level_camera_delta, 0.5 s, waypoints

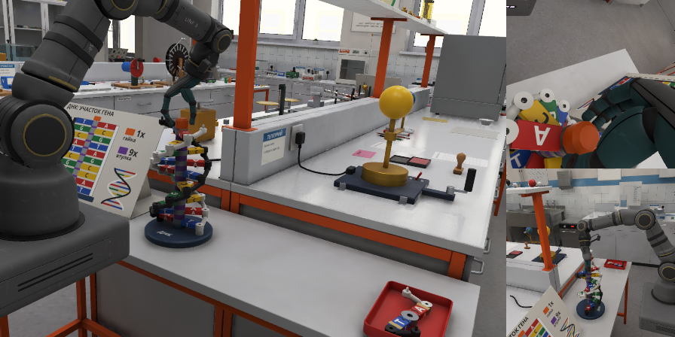R -161 188 1046, 18 98 -3, -96 18 19, 39, tips 13 14 104, 18 65 105, 3 65 105. Base. Camera 487, 2 27 96, 100 -7 0

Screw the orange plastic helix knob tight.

R501500500500422501484t500508500i500489500m500492500 B500500500
